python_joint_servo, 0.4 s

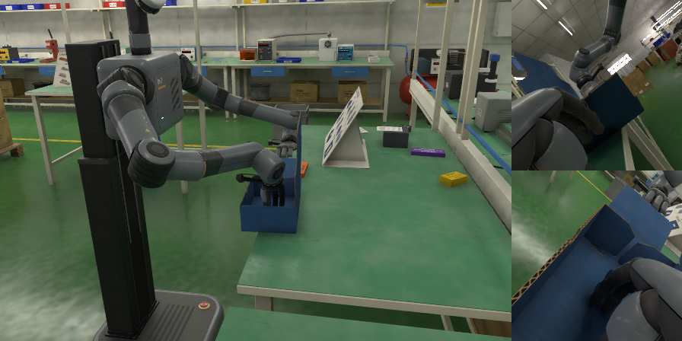R joints 37 55 -60 111 83 -52 -41, 461 -73 799, 0 1 -100, -2 100 1, 53, tips 17 12 124, 27 81 125, 6 81 125, -16 81 121. L joints 13 58 -24 82 138 -79 -100, 455 246 823, 1 -63 -78, 1 78 -63, 52, tips 16 -12 123, 27 -80 125, 6 -81 125, -16 -81 121. Torso joints 661. Base. Camera 666 -1320 1413, -18 92 -35, 98 19 -2
right.servo_j([0.651, 0.956, -1.040, 1.945, 1.445, -0.900, -0.712])
right.gripper.move(0.053)
right.move_thumb(0.017, 0.012, 0.124)
right.move_index(0.027, 0.081, 0.125)
right.move_middle(0.006, 0.081, 0.125)
right.move_ring(-0.016, 0.081, 0.121)
left.servo_j([0.230, 1.017, -0.415, 1.428, 2.410, -1.371, -1.746])
left.gripper.move(0.052)
left.move_thumb(0.016, -0.012, 0.123)
left.move_index(0.027, -0.080, 0.125)
left.move_middle(0.006, -0.081, 0.125)
left.move_ring(-0.016, -0.081, 0.121)
torso.move(0.661)
base.move(0.000, 0.000, 0.000)

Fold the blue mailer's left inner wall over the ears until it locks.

right.servo_j([0.641, 0.948, -1.042, 1.926, 1.456, -0.889, -0.736])
right.gripper.move(0.051)
right.move_thumb(0.017, 0.013, 0.124)
right.move_middle(0.006, 0.080, 0.125)
right.move_ring(-0.015, 0.081, 0.121)
left.servo_j([0.218, 1.029, -0.410, 1.570, 2.459, -1.272, -1.681])
